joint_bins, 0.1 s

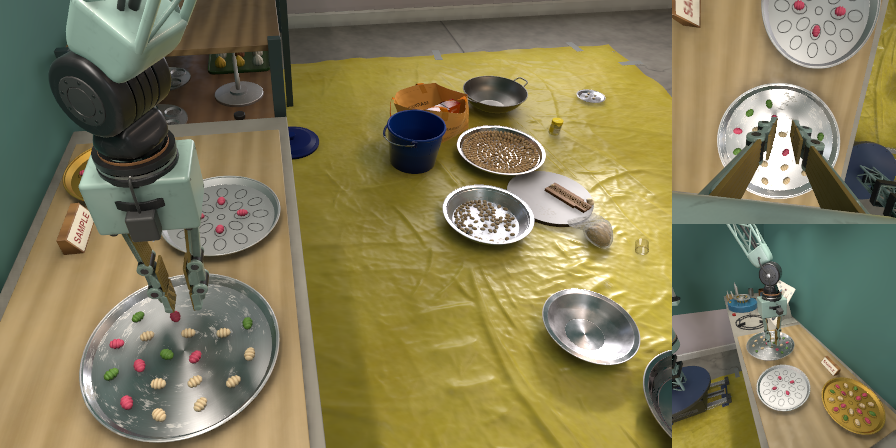R joints -60 49 97 -1 33 60, 446 709 80, 2 0 -100, 1 -100 0, 27. Torso joints 147. Camera -53 538 658, 73 -8 -68, -11 -99 0

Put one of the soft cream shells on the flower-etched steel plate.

126 128 130 128 126 130 40 128
